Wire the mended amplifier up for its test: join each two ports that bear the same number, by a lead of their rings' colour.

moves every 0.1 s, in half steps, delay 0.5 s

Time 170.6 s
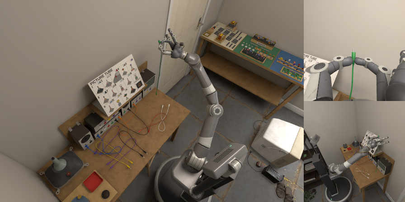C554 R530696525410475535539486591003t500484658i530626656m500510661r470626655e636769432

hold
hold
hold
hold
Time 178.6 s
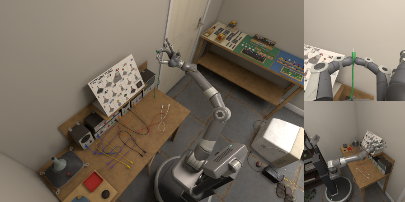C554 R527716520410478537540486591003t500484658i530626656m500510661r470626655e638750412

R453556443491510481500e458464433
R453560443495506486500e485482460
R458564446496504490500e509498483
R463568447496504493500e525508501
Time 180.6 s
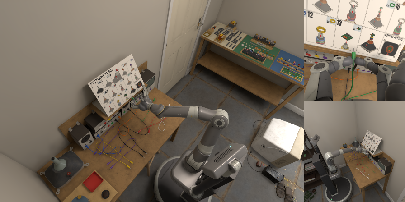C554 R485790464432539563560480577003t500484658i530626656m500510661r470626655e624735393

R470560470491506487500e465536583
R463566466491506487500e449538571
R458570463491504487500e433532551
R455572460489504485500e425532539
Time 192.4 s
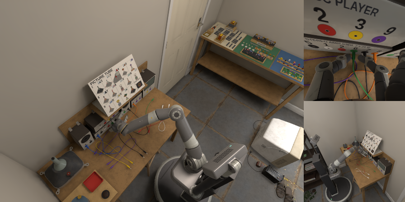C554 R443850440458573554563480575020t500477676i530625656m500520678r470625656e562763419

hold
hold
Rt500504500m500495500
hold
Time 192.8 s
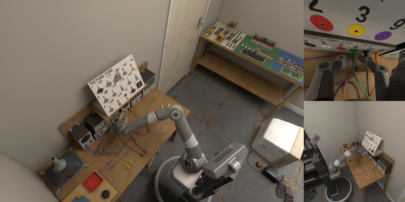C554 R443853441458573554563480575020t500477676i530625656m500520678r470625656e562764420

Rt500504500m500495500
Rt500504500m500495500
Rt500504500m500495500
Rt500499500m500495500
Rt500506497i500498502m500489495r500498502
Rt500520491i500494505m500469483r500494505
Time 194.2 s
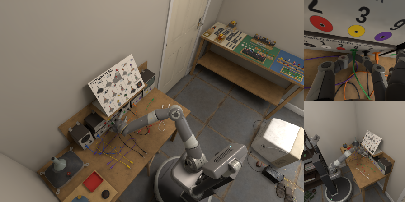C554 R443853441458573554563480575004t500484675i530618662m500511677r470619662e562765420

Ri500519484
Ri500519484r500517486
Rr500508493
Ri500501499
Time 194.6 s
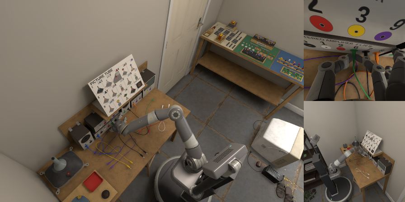C554 R443853441458573555563480575004t500484675i530611667m500511677r470609669e561764420

Ri500497503
hold
hold
hold
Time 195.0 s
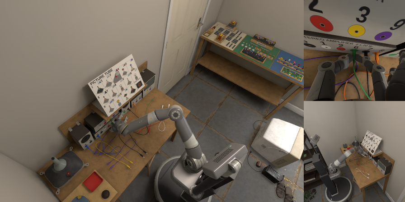C554 R443853441458573554563480575004t500484675i530627655m500512677r470622659e561764420

hold
R497500506
R493498510e497510508
R492498512
R489498515
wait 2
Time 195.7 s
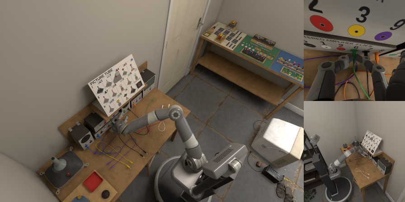C554 R443853441458573554563480575004t500484675i530627655m500512677r470626655e562764420

R491500514
R489500515
R488500516
hold
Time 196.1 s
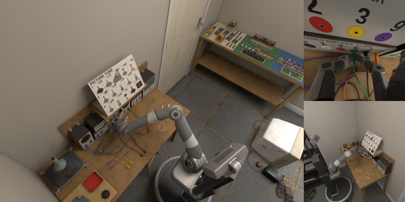C554 R443853441458573554562480576004t500485674i530627655m500512677r470626655e561766421

R494498514
hold
hold
R495498510t500518492m500471485
R495498507t500501500m500499500
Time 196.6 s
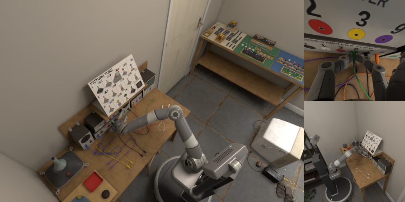C554 R442853442459573554562480576004t500485674i530627655m500512677r470626655e561766421

R498500504t500499500m500501500
R500498500t500498500m500502500
R504494496t500497499m500502499
R509488489t500494500m500507500
R518474478t500492500i500499501m500507500r500499501
R525466471t500496501
R528460469i500499502r500499501e526468481
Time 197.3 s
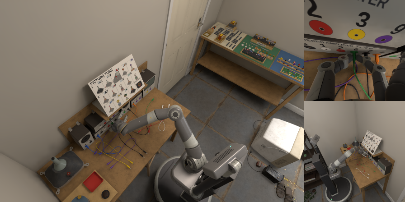C554 R442853442458573554563480575007t500483675i530627655m500514678r470626655e561766421

R527464467r500499501e525470483
R521474475
R513482485
hold
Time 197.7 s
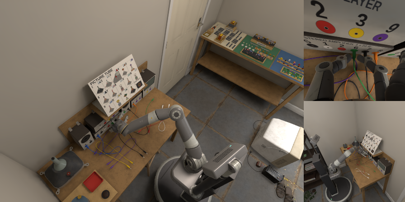C554 R443851440458573554563480575015t500479675i530627655m500518678r470626655e563762419

hold
hold
R500500500
Rt500499500
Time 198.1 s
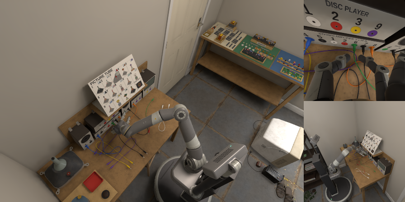C554 R449843433458573554563480575022t500476676i530625656m500522678r470625656e568755415

Rt500490504m500510503
Rt500468508m500532507
Rt500446504m500553503
Rt500446498m500556497
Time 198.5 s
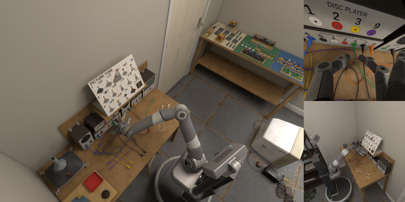C554 R450841432458573554563480575022t500476676i530624658m500522678r470625657e569755415

Rt500457493m500539494
Rt500475493
hold
Rt500496498m500502499
Rt500503499m500502497
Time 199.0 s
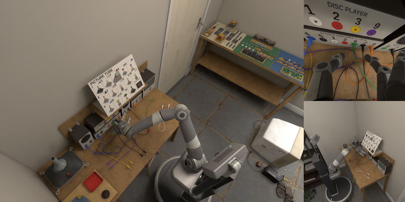C554 R450841432458573554563480575078t500450683i530624658m500551685r470625657e569755415

Rt500502499m500494501
Rt500525508m500477507
Rt500536509m500477506
Rt500534508m500476505
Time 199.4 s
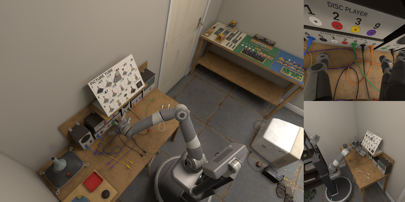C554 R450841432458573554563480575152t500409677i530624658m500590679r470625657e569755415

Rt500522503m500476503
Rt500514500m500476501
Rt500510499m500476500
Rt500511498m500483498
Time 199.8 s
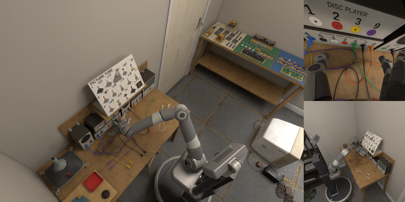C554 R450841432458573554563480575145t500414678i530624658m500583680r470625657e569755415

Rt500513497m500487498
Rt500515496m500491497
Rt500515495m500492497
Rt500514494m500493497
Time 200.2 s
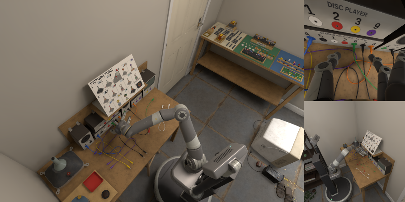C554 R450841432458573554563480575081t500447685i530624658m500552686r470625657e569755415

R501498499t500496493i500501499m500509493
R510490499500502500500t500492487m500507479
R525484504500508500500t500492482
R548484526499520501500t500497484m500500487
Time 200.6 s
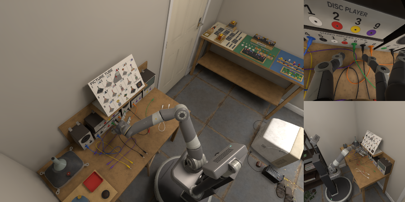C554 R450841432458573554563480575048t500461682i530624658m500532683r470625657e569755415

R566492551497532500500t500502489m500493496e527478488
R573500571497538500500t500503495m500490499e524486494
R577506581497542500500t500503499m500494500e520488495
R578508585497542500500t500504502m500495500e517492498
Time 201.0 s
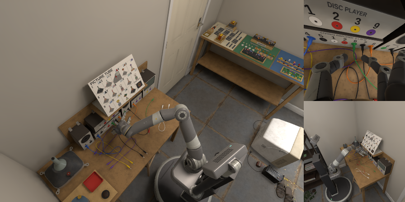C554 R451841432458573554563480575039t500469676i530624658m500531677r470625657e570754414

R580508587499542501500t500506502m500497500e515496502
R577508587499542501500e513500505
R577508587499542501500t500505500e510502507
R577510587499542501500t500500499m500498499e508506512
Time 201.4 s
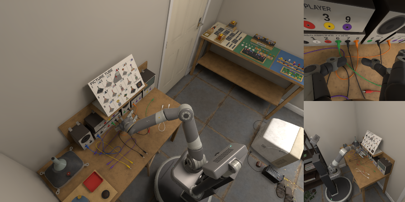C554 R464839442470574561578481560036t500468656i530623659m500527660r470625657e575749411

R577510587499542501500t500504497i500499501m500491496r500496503e506510516
R578510585499542501500t500500499i500502498m500498499r500499500e505512520
R578508585500542503500t500505498i500499501m500494497r500496503e503516521
R577510587500542503500t500501501i500502498m500505502r500503498e502520526
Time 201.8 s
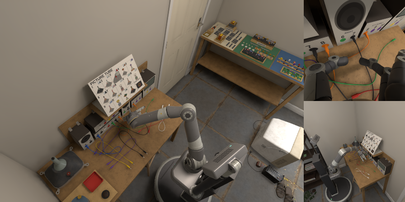C554 R482840461490575566593484533027t500472658i530623659m500523660r470625657e579748412

R575512588501540501500e499526528
R571516584501536501500e496530531
R562520573501532501500i500503497m500502501e496530531
R542518554500520500500e496526525
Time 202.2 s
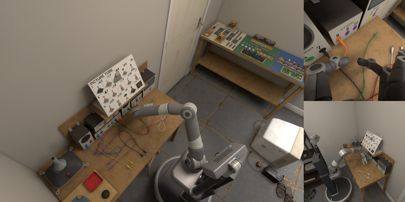C554 R500843481509576565599486502019t500475657i530623659m500517658r470622659e581750415

R521516532500510500500e498518518
R509510513i500504496
hold
hold
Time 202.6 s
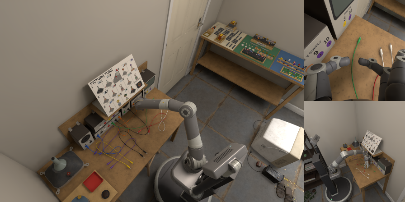C554 R517846500527576559595488472021t500476657i530622659m500521660r470625657e581755421

hold
hold
R501504504
R505508512500502500500
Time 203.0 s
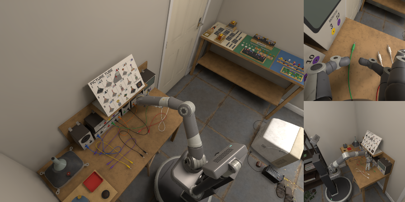C554 R523849508533577556592488462022t500476658i530622660m500522660r470625657e581759426

R512518525500504500500
R517526533501506499500
R520532539501506499500
R518536540501506501500
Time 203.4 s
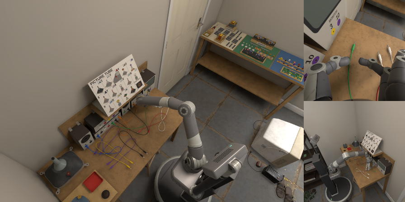C554 R523849508532576556592489462022t500476658i530622659m500522660r470625657e581759426

R517544539
R494502503500500500500
hold
hold
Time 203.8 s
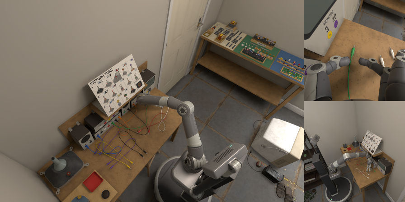C554 R526854514535576555590488459022t500476658i530622659m500522660r470625657e580763428

hold
R494502503
R500506500
R504508496
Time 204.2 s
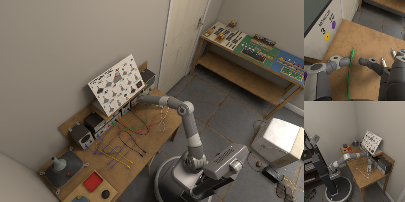C554 R527855516535576555590489458022t500476658i530622659m500522660r470625657e579765430

R509508492
R513502491
hold
hold
R500498500
